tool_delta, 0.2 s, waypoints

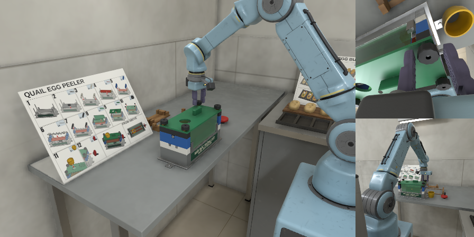R 70 323 960, 0 100 0, 73 0 68, 36. Base. Camera 474, 0 38 93, 100 0 0

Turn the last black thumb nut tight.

R492502499500500443500
